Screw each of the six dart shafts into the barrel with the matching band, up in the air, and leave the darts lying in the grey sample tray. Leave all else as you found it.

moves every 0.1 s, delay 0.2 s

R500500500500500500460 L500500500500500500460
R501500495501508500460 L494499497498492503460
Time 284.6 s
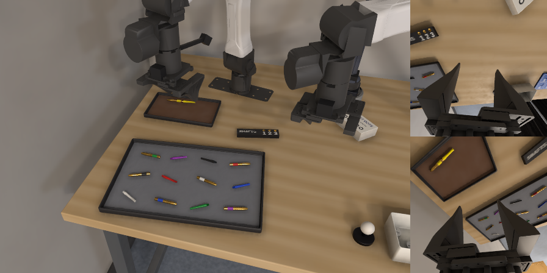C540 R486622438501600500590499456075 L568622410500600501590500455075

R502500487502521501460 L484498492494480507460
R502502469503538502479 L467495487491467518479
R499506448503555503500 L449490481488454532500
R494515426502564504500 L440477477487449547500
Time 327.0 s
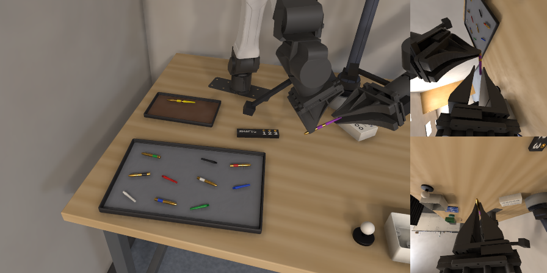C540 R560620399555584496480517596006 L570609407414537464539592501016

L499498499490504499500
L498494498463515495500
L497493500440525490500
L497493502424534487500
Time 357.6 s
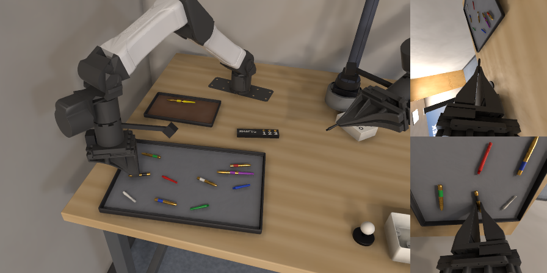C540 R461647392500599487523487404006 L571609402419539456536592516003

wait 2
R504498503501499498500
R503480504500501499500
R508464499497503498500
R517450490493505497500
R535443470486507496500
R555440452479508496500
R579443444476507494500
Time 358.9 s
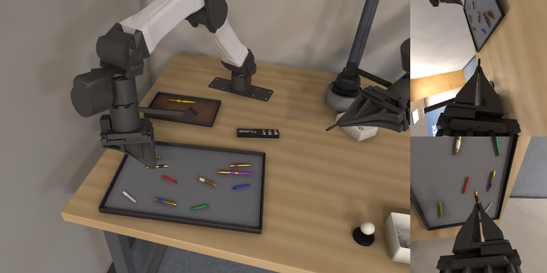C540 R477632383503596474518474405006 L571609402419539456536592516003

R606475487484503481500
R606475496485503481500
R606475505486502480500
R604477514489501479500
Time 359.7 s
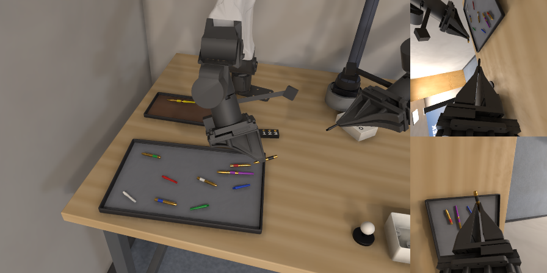C540 R531626381529587459510455411006 L571609402419539456536592516003

R547491528498496493500
R529493518
hold
R508495504
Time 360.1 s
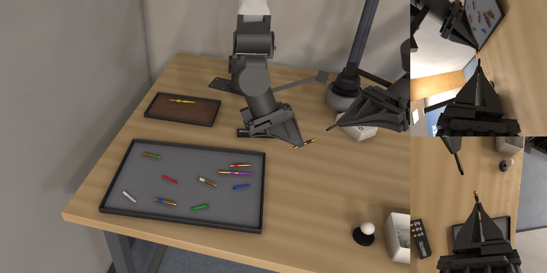C540 R555624393541582460508453412006 L571609402419539456536592516003

R505495501498500498500
hold
hold
hold
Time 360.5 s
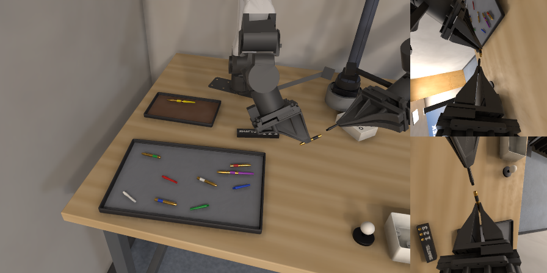C540 R558624395542582460509453412006 L571609402419539456536592516003

R506493502498499497500 L503506500500500498500
R508491503499498495500 L503506501501500499500
R510490504499497494500 L502505502502500499500
R511489504499496493500
R510489504 L502505503503500499500
hold
R507492503
hold
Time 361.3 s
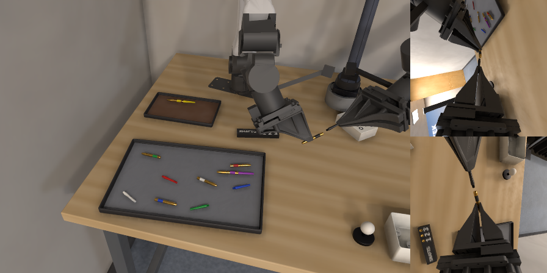C540 R559623395545581461509453412006 L571609402419539456536592516003

hold
hold
L502505502501501499500
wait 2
R507492502499498496500
R509491503499497495500
R511489504499496493500
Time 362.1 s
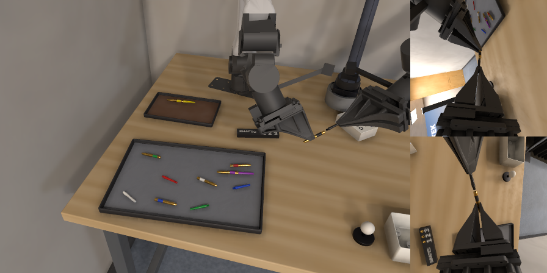C540 R560622396547580461509452412006 L571609402419539456535592517003

R512488505499496492500
R511489505
hold
hold
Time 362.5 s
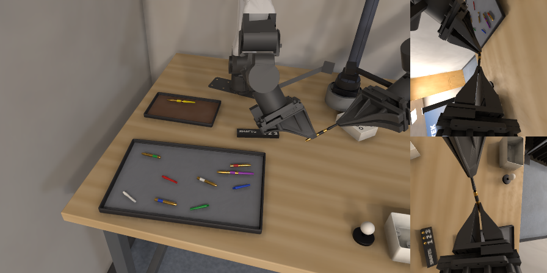C540 R561622396549578462508452413006 L571609402419539456535592517003

hold
R509491504
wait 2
L501502502481509494500
L499499502462518489500
L499498503443527484500
L499498503428534480500
L500498503420539478500
L500498503415542478500
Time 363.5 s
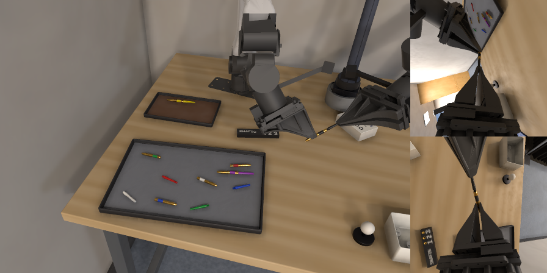C540 R561621396550578462508452413006 L571609402418537456538592506003

L500499504412544478500
L501500504410546478500
L502503505409547478500
L503507504408548478500
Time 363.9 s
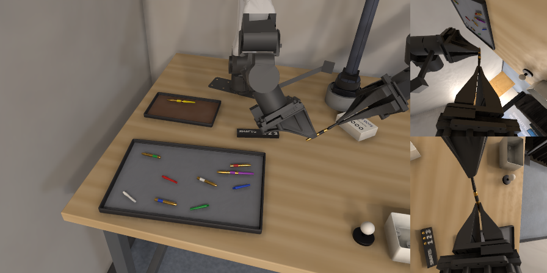C540 R561621396550578462508452413006 L571608403411526463544563437003

L504509504408549478500
L504512504408549479500
L504513503408548479500
L505513503409547480500
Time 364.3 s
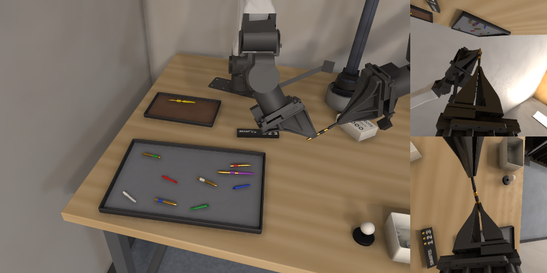C540 R561621396550578462508452413006 L571608404404521481519497402003

L505514502409546481500
L505514501409544481500
L506514499409542481500
R507493503499498496500 L506514497412539481500
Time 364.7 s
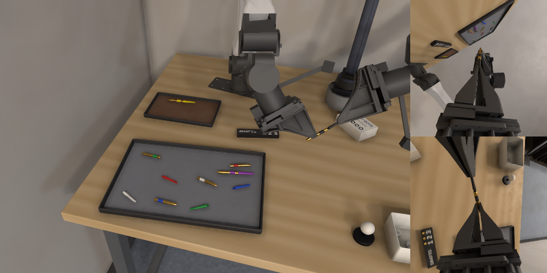C540 R561621396550578462508452413006 L571608404404527498482432429003

R502497501499500500500 L507513495428530484500
R496502498499502504500 L506512495
R495503498499502505500 L505510496466512490500
L505509497480507493500
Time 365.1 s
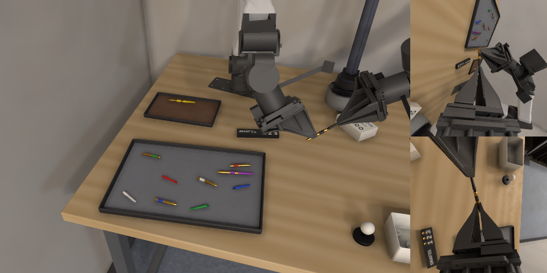C540 R561621396550578462508452413006 L572609404408538504461408490003

L504508497
L504507497494501496500
hold
L503507497
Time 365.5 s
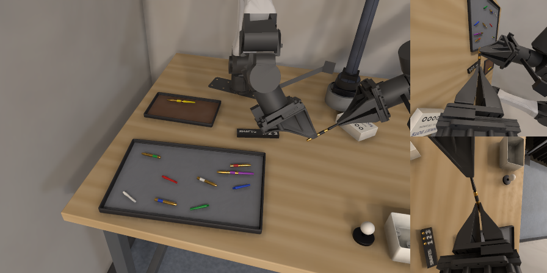C540 R561622396549578462509452413006 L572610403411545503457414527003

hold
hold
R499498499499501501500 L500503501519493502513
R503495500499499499500 L498499504539486506500
R503494501499499498500 L497498505558478509500
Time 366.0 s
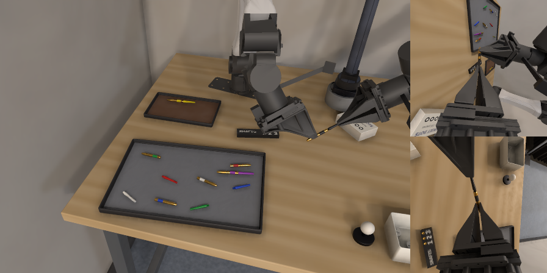C540 R561622396549579462509452413006 L572610403411546502457414529003

L497496506572471512500
L496494505580467514500
L497493504584463515500
R503494501 L497493504586461516500
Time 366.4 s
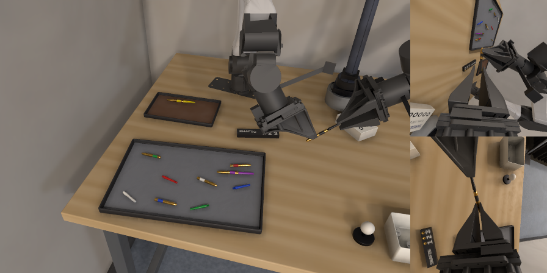C540 R561622396549579462509452413006 L572611403409542504458409497016

L498493503588459517500
L498492501589457518500
L498492500589456519500
L498494499589455520500
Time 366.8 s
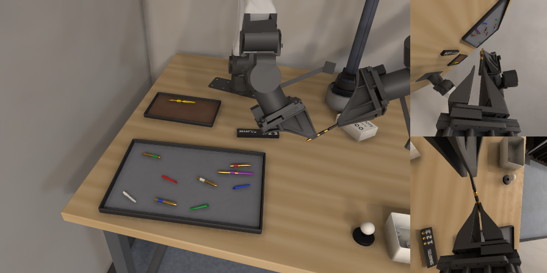C540 R561622396549578462509452413006 L572610404405532501474425440016

L499496498589454520500
L500499497589453520500
L501503496588452520500
L501503495588452521500
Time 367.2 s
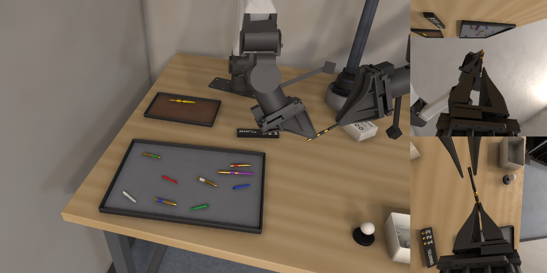C540 R561622396549578462509452413006 L572609404404523484514490401016

L502505494587453521500
L503507493586454521500
L504508493585456522500
L504509494585458522500
